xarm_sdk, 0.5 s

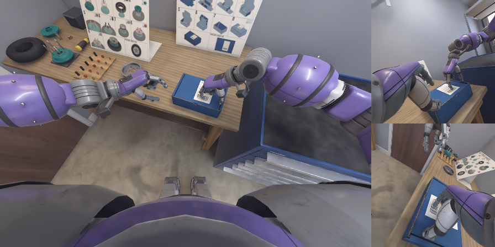R 402 -111 85, -3 -7 -100, 45 89 -8, 44, tips 15 6 124, 15 85 125, 6 44 74, -10 41 66. L 376 93 164, 12 -65 -75, -58 57 -59, 26, tips 15 -18 124, 15 -75 125, 7 -44 74, -10 -40 66. Base. Head 0 66. Camera 79 0 537, 41 0 -91, 0 -100 0
right.set_servo_cartesian([401.6, -110.7, 84.8, -175.7, 0.4, 153.2])
right.set_gripper_position(387)
right.move_thumb(14.8, 5.6, 124.5)
right.move_index(14.9, 84.8, 125.1)
right.move_middle(6.1, 43.7, 74.4)
right.move_ring(-10.0, 40.5, 66.2)
left.set_servo_cartesian([375.9, 93.3, 164.3, -142.0, -17.6, -148.0])
left.set_gripper_position(232)
left.move_thumb(14.6, -18.4, 124.0)
left.move_index(15.1, -75.0, 125.4)
left.move_middle(6.6, -44.1, 74.5)
left.move_ring(-10.0, -40.3, 66.1)
base.move(0.0, 0.0, 0.0)
head.move(-0.1, 65.8)

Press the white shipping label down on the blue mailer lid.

right.set_servo_cartesian([399.4, -115.4, 95.6, -173.2, 0.0, 153.2])
right.set_gripper_position(434)
right.move_thumb(14.9, 5.7, 124.5)
right.move_index(15.9, 95.2, 125.4)
right.move_middle(6.1, 43.7, 74.2)
right.move_ring(-10.0, 40.6, 65.9)
left.set_servo_cartesian([377.3, 93.4, 163.8, -142.0, -17.7, -148.0])
left.set_gripper_position(234)
left.move_thumb(14.7, -18.1, 124.0)
left.move_index(14.7, -74.9, 125.3)
left.move_ring(-9.9, -40.3, 66.2)
